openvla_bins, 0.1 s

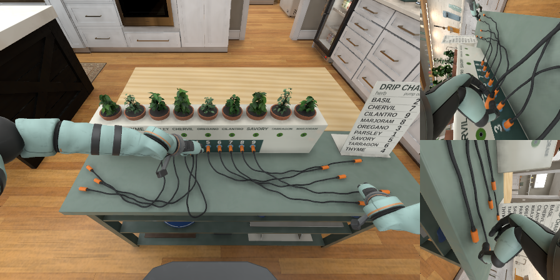R 536 201 614, 64 51 57, 3 -76 65, 8, tips 15 25 91, 15 54 92, 5 37 62. L -65 44 654, -13 21 97, -98 14 -16, 2, tips 15 -29 90, 15 -49 92, 6 -38 52. Base. Head 0 45. Camera 1411, 0 -65 -76

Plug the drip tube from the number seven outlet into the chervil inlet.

128 128 128 128 128 128 27 128 128 128 128 128 128 128 128 128 143 121 132 127 137 136 0 128 128 128 128 128 128 128 128 128 128 128 128 128 128
